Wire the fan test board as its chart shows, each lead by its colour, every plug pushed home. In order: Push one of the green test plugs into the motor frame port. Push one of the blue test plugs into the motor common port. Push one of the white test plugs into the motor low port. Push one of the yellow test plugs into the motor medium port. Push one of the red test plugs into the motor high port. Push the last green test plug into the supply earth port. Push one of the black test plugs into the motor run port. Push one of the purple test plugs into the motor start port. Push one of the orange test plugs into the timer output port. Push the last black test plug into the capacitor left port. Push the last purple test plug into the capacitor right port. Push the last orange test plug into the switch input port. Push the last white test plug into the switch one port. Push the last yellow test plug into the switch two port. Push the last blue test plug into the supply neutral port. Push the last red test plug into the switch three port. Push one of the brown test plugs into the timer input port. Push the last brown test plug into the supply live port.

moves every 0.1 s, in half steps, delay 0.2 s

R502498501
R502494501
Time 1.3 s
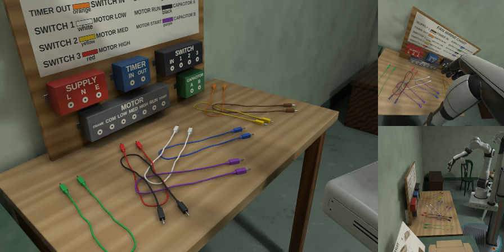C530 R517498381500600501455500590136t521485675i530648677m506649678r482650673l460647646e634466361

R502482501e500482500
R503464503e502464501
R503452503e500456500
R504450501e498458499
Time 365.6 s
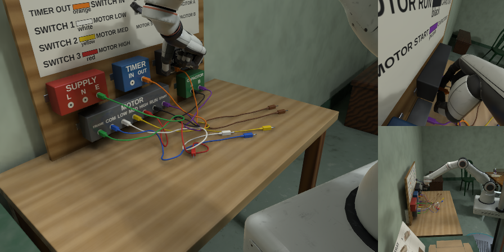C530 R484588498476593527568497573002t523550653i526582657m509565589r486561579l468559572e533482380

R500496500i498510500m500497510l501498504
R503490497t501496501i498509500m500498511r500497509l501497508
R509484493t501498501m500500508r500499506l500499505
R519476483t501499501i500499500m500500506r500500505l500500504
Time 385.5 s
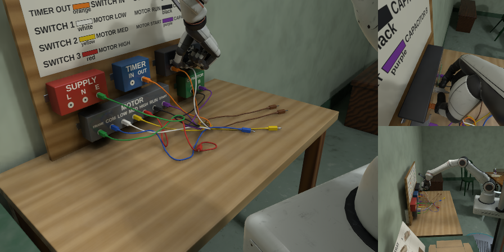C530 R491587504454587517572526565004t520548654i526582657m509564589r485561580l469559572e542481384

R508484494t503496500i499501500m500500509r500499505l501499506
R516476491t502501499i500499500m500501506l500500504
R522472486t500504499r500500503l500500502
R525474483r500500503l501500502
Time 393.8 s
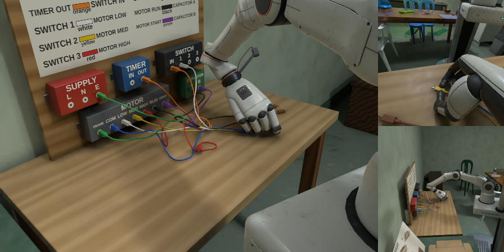C530 R560625465548587512526499403000t524552653i526580657m509563590r486560580l469559573e546520404

R500466500500496500500t503508497i502490495m500501497l500501498
R497462503501488503500t503507497i502492495m500500499l500500499
R496454507501480504500t502508497i501491495
R495444509500472506500m500500501
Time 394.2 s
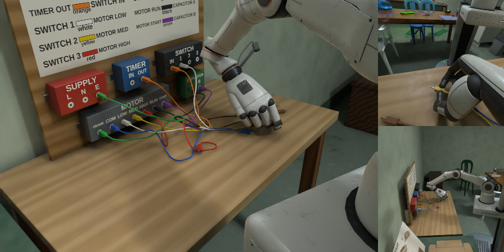C530 R560620465547587513528499404000t525552654i526580657m509565587r486562578l468560571e546513403

R492438510501468509500t502511495i502489494m500500501l501500501
R492438512501468509500t503513494i503487493r500500501
R489446513501468509500t503515493i503485491
R486450516501466509500t503517492i503483490
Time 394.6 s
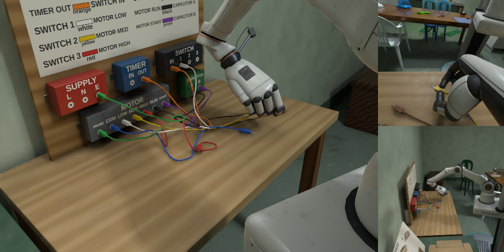C530 R558608468538590523548502412000t525552654i526580656m509564588r486562579l468560572e546498397

R483456519502466507500t503519490i503481488
R480460521504468508500
R480466523503468510500t503519491i502482489
R479468524503466510500i501481488
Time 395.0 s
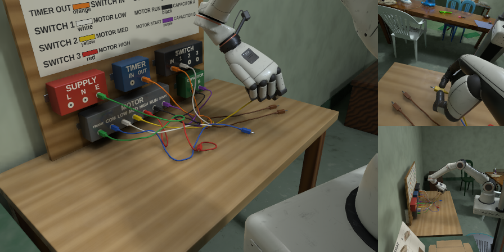C530 R554599473525592532569507428000t525552653i529579656m509564588r486562579l469560572e546486390

R477472524503466510500t505520491i502480488
R474474525505466510500t505519491i504482489
R474476525506466508500t504521490i504480488
R473478524506466508500
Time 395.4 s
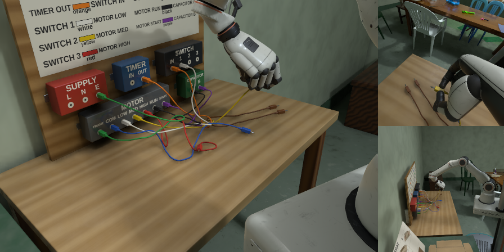C530 R548593479509592538584514447000t525552654i526579657m509564588r486562579l469560572e547479385

R473480524503466510500
R473478524503466510500
R474478525505466510500
R473480524505466510500
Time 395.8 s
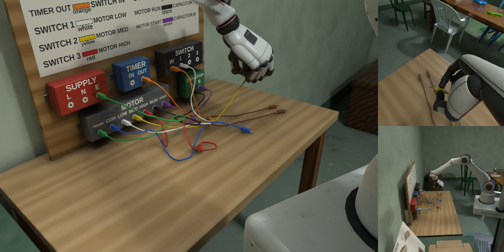C530 R541589485493591540594520471000t525552654i527580657m509564588r486562579l469560572e548474381

R473480524506466508500
R473482524507466509500
R473482522507466511500
R473482522506466508500
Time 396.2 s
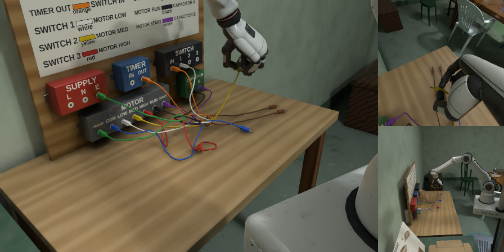C530 R533585491477589539596527496000t525552654i527580657m509564588r486562579l469560572e551471378

R471482524507466509500
R471484522507466509500
R472484520508466507500t505520489
R470486519510468508500
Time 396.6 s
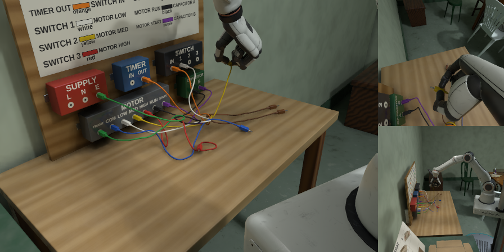C530 R526582496461586534592533522000t525552654i527580657m509564588r486562579l469560572e553469376

R468488519510466508500
R468488519510466508500
R466488518513468506500
R464488517513468506500
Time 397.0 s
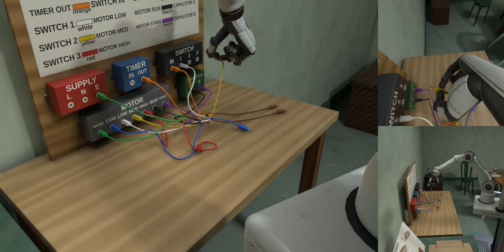C530 R518580500449582527581535547000t525552654i527580657m509564588r486562579l469560572e555468376

R467490516513470505500
R472492514513474505500
R475506512509482503500
R478528514
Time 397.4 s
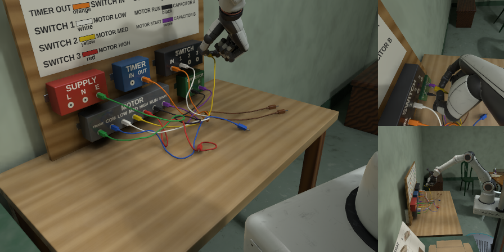C530 R509578503441578521567532567000t525552654i527579657m509564588r486562579l469560572e555469378

R481544512
R488542511
R493528508
R497518503502500501500
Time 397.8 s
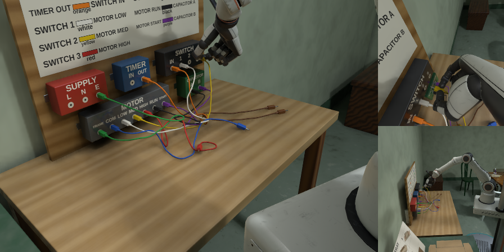C530 R504584506439577519562531572000t525552654i527579657m509564588r486562579l469560572e553475383

R498510499t505518491i503481489
Rt505514493i502485491m500500499r499500498l500500499
Rt504510495i502490494r499501498
Rt503509496i502491495
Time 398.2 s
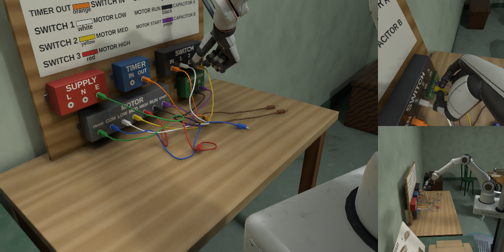C530 R503588507439576520562531572000t526552654i526579657m509564588r486562579l469560572e553476384

hold
Rt502509496m500500501r500500501l501500501
hold
R499496502499498497500
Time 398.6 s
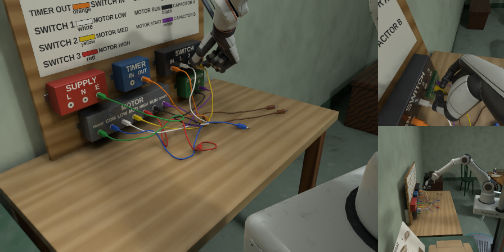C530 R503588507439576520562531572000t527552654i526579657m509564588r485562579l468560572e553476384

R499494504494492492500
R496494505489486488500
R496494505487484487500t502510496i502490495
R494494504491488490500t502513494i502488493
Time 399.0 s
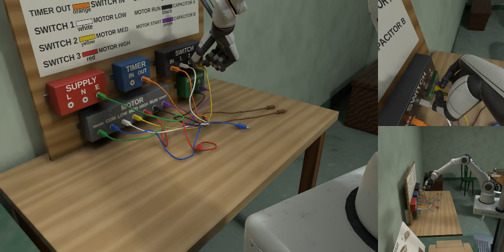C530 R503588508442580513560531574000t527552654i526579657m509564588r485562579l468560572e552478386

R492494504t502515493i502486492
R492496506t502514494
R494496506t502510496i502490495r500500499
R496500505t502509496i501491495
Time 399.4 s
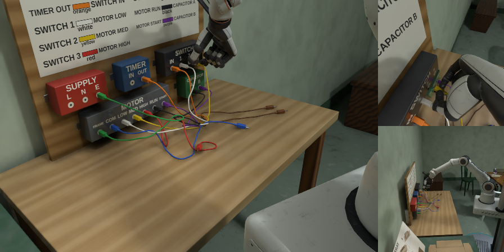C530 R501587509445583507557532576000t526552654i526579656m509564588r485562579l468560572e551481388

hold
R500500500
R501500498i502491495
R500502500
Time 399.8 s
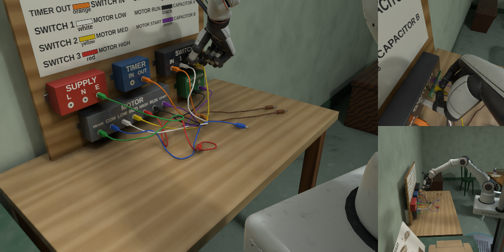C530 R501588509445583507557532576000t526551654i526579657m509564588r486562579l468560572e551482388

hold
R499498502
R497494501
R497494501t503510496i502490495
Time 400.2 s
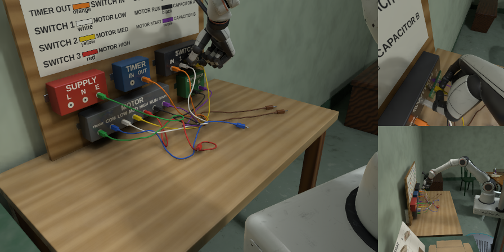C530 R501588510445583507557532576000t526551654i526579656m509564588r486562579l468560572e551482388

R498494499t503513495i502488494
Rt503515493i502486492
Rt504517492i503484491
Rt504519491i504482490
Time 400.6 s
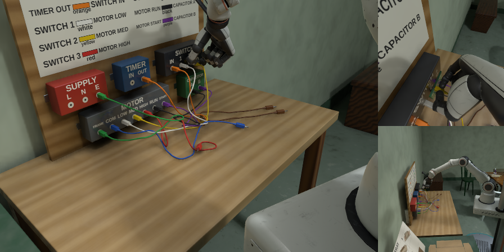C530 R500588510445583507557532576000t526552654i526579657m509564588r486562579l468560572e551482388

R498496499t504521490i504480488
R494494500t504520490i503480487
R493494502
R491494501
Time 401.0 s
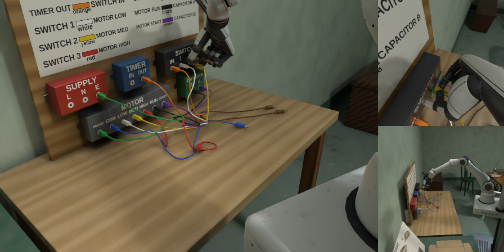C530 R500588510445583507557532576000t526552655i526580657m509564588r486562579l468560572e551482388

R489494501
R491494501
R489494502
R489494502
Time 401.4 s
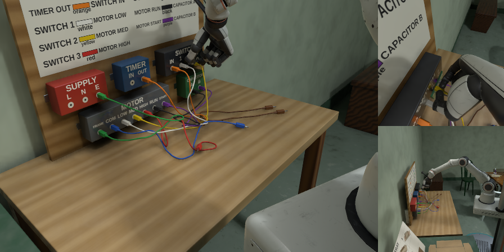C530 R499587510445583507557532575000t526552654i526580657m509564588r486562579l468560572e550483389

R489494502
R486494504
R486496504
R486496504
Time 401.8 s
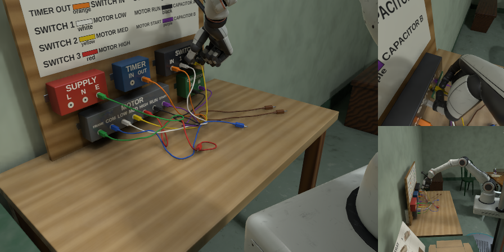C530 R499587511445583507558532575000t526552654i526580657m509564588r486562579l468560572e550483389

R484496505
R486496504
R487494502
hold
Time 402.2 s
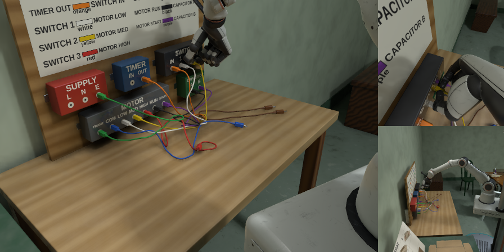C530 R498587511445583507558532575000t526552654i526580657m509564588r486562579l468560572e549484390

hold
R493496502t502510495i502489494
R499498502t500499500i500499500
Ri500501500
Rt501499500i500502500
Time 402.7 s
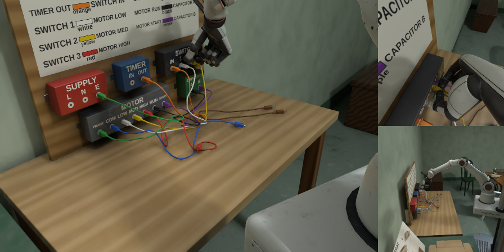C530 R498588512444583507557532576000t525551654i526580657m509564588r486562579l468560572e550484390

Rt501499500i500502500
Rt500497500i499502500
Rt499493500i499508499m500498506r500498505l501498504
R503496499t499495500m500497510l500499505
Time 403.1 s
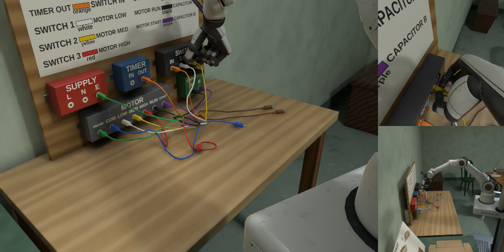C530 R497588512445583507557532576003t526549654i525583657m509564588r486562579l468560572e549484390

R505490498i499504500m500498512r500497509l501498504
R511484493m500500509r500500506l501498507
R517478487i500499500m500501506r500501505l501499505
R523474483r500500503l500500504
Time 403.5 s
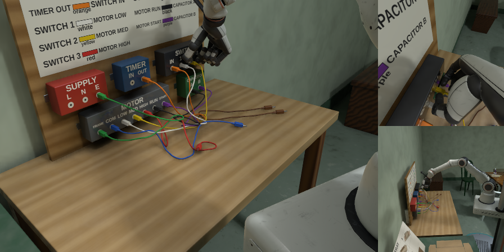C530 R499586512445583507557531576010t525544654i525590657m509561601r486559588l469557578e550483389

R525472481m499500502r500500502l500500502
R525478481r500499502
R517488489r500499502l501499501
Rm500500501l501499501
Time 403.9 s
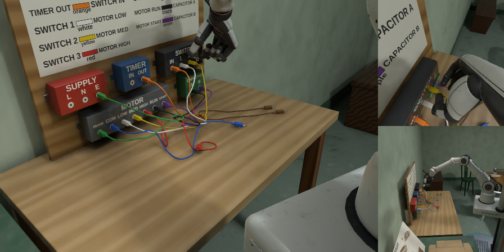C530 R504581508445583508557531576010t525544654i525589656m509562605r486559591l469557583e553477385

Rr500499501l501499501
Rr500499501l501500501
R501496496500498500500r500499501
R501494490500492500500
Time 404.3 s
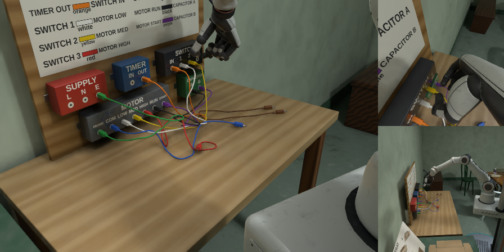C530 R504581508445583507557532576010t525544654i525589656m509561605r486557593l470556584e553477385

R500492483500484500500
R500492475499478497500
R500490468499472497500
R502490463501468498500
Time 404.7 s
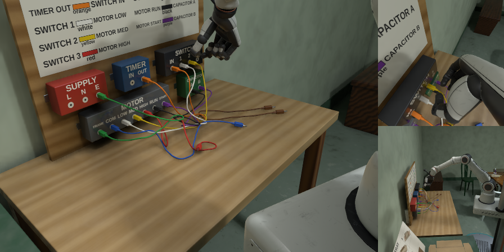C530 R504580504445584501549532581010t525544654i525589656m509561605r486557594l470556584e555475384

R504492459500466500500
R502494458498464499500
R502496456498462499500
R502498456500462500500
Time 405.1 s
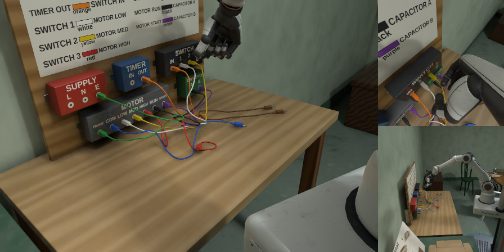C530 R504579495448584487527531591010t525544654i525589656m509561605r486557594l470556584e557472381

R503496454501462503500
R503498454501464503500
R503500454501464503500
R503500454502464505500
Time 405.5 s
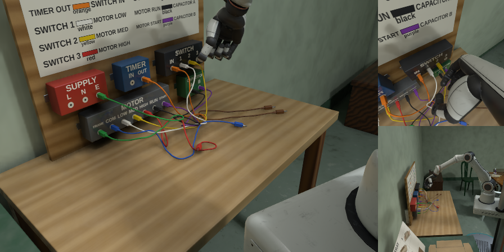C530 R505578485453584474501530595010t525544654i525589656m509561605r486557594l470556584e560470379

R505502455502464505500
R505504455502464505500
R504508453502464505500
R504510453502464505500
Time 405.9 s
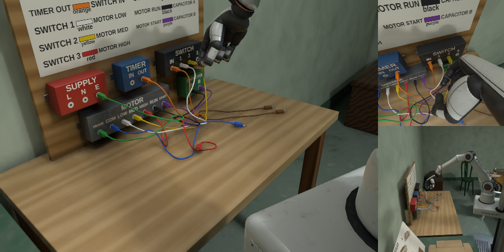C530 R506579473460584463471527592010t525544654i525589656m509561605r486557594l470556584e562469379

R504510453504464508500
R503516454504464508500
R503520454504464508500
R502526458504464506500
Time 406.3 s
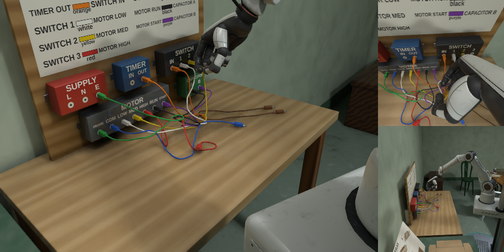C530 R506582465467584457449522583010t525544654i525589656m509561605r486557594l470556584e564469379

R501530460504464506500
R499540461504464508500
R497550465504466508500
R496556469506466508500
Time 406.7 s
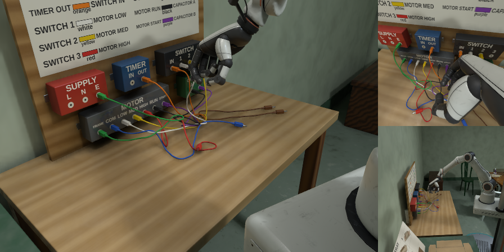C530 R507588456475584453428516567010t525544654i525589656m509561605r486557594l470556584e564473383

R495558471506466508500
R497564472507466509500
R496564473507466509500
R496560475506470508500
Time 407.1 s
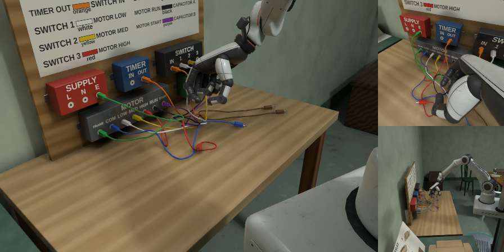C530 R506601450482586451412508546010t525544654i525589656m509561605r486557594l470556584e563481390

R496550480506474506500
R498540482504480506500
R498528487503486503500
R499516491501492503500
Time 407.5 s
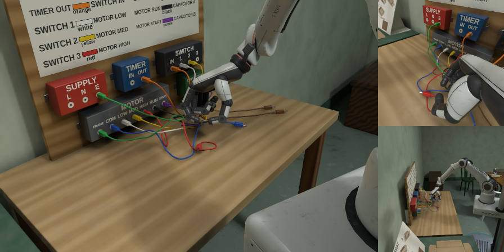C530 R506613445488587452404501527010t525544654i525589656m509561605r486557594l470556584e561490396

hold
hold
hold
hold
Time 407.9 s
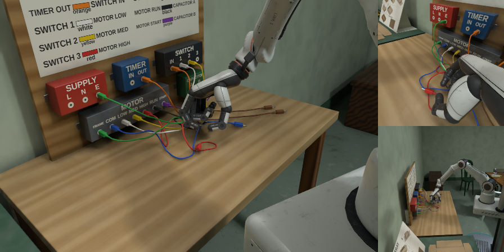C530 R506615445488587452403500524010t525544654i525589656m509561605r486557594l470556584e560492397

R509482499499508496500
R518464498496514492500
R524448498494520492500
R528442497493526489500
R530436498492530487500
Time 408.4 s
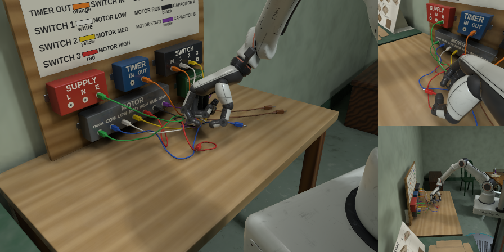C530 R508610444488587451405504531010t525544654i525589656m509561605r486557594l470556584e562485393

R530434498493532485500
R528438499493532485500
R527444501492532487500
R525450500492532487500
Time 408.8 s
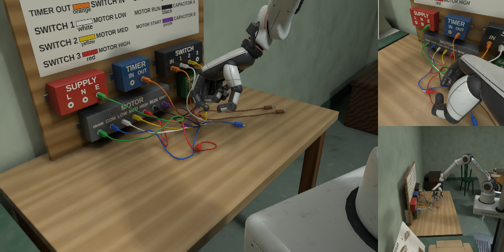C530 R514597444485585450416515552010t525544654i525589656m509561605r486557594l470556584e566472383

R523454502493530485500
R520458503493530485500
R517464506494532487500
R517472506494532487500
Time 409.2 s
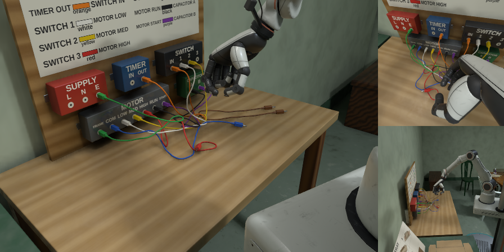C530 R520586445481584449436528572010t525544654i525589656m509561605r486557594l470556584e567464373

R514476507494532485500
R513478506494532485500
R510480508496534488500
R509484510496534488500
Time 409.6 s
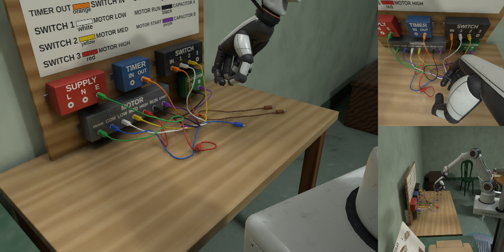C530 R523581447477584451456536582010t525544654i525589656m509561605r486557594l470556584e567459367

R510486508496532488500
R510488508496532488500
R510490508496534488500
R509490510496534488500
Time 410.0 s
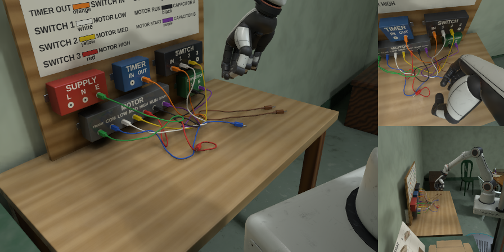C530 R525578450471585455486542589010t525544654i525589656m509561605r486557594l470556584e567457362

R509490510498534489500
R508494507498534489500
R506494506498532489500
R506496506498534489500
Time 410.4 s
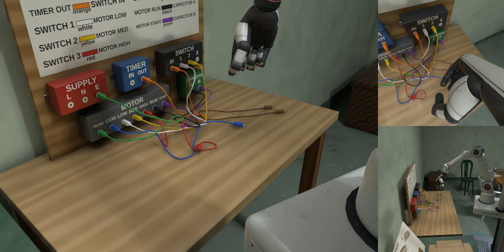C530 R527576452467586461510545589010t525544654i525589656m509561605r486557594l470556584e566455359

R506498506498534489500
R504500506498534489500
R506500506500534487500
R505502504500534487500
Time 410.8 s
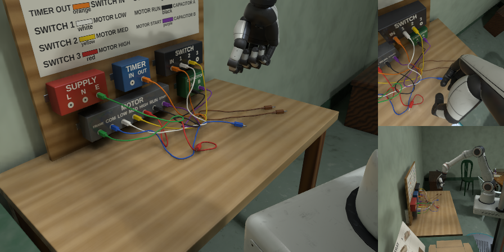C530 R528576455464588470540544580010t525544654i525589656m509561605r486557594l470556584e564455358

R505502504499534489500
R504504506499534489500
R502506505500534487500
R501506503502534488500
